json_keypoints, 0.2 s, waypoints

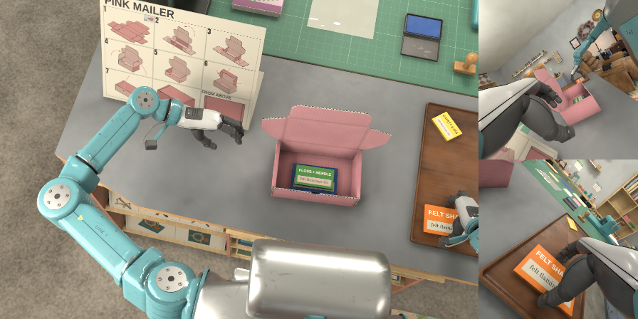R 443 -362 19, 0 0 -100, 100 4 0, 83, tips 15 -2 124, 22 95 126, 4 97 125. L 474 234 135, -7 -52 -85, -24 84 -50, 55, tips 15 -12 125, 21 -82 126, 4 -81 125. Base. Camera -19 97 1283, 37 8 -93, 22 -97 1
{"right": {"points": [443.0, -362.2, 138.8, 391.9, -364.3, 18.6, 494.7, -360.3, 18.9], "thumb": [15.2, -2.1, 124.4], "index": [21.5, 94.7, 125.5], "middle": [4.0, 96.8, 124.6]}, "left": {"points": [482.5, 296.5, 237.1, 465.5, 265.2, 116.5, 483.2, 202.3, 153.7], "thumb": [15.3, -11.5, 124.5], "index": [21.1, -82.1, 125.5], "middle": [4.4, -81.4, 125.3]}, "base": [0.0, 0.0, 0.000]}

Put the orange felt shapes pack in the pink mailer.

{"right": {"points": [443.1, -362.4, 137.8, 404.2, -363.9, 18.0, 481.2, -361.0, 17.7], "thumb": [15.0, 7.1, 124.3], "index": [21.5, 88.7, 125.5], "middle": [4.0, 88.8, 125.6]}, "left": {"points": [482.6, 296.0, 237.2, 465.8, 264.9, 116.5, 483.5, 202.1, 153.6], "thumb": [15.2, -11.6, 124.5], "index": [21.2, -82.0, 125.5], "middle": [4.4, -81.5, 125.3]}, "base": [-0.1, 0.0, 0.000]}
